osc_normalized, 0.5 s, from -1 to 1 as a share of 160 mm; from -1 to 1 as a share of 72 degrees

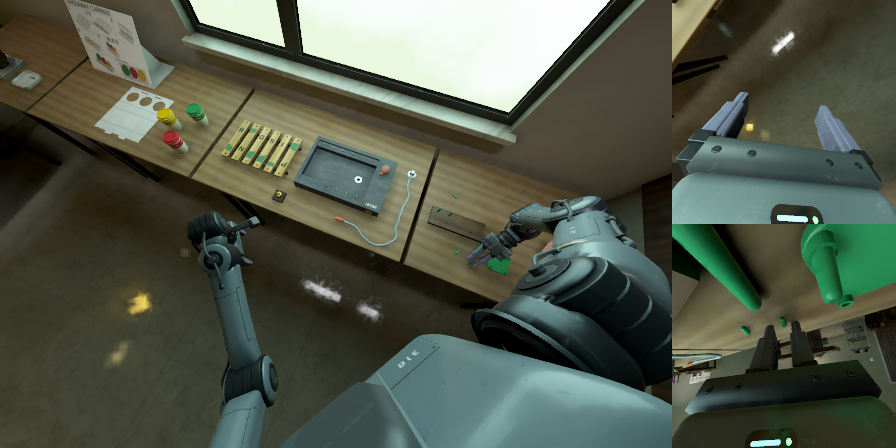R 25 -574 26, -2 71 -71, -100 -3 0, 22. L 520 116 201, 0 -2 -100, -96 28 -1, 94. Base. Camera 204 -31 915, 28 -20 -94, -57 -82 0

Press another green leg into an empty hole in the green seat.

[-0.002, -0.002, -0.045, 0.001, 0.000, -0.003, 1.00, 0.000, 0.000, 0.000, 0.000, 0.000, 0.000, -1.00, 0.000, 0.000, 0.000]
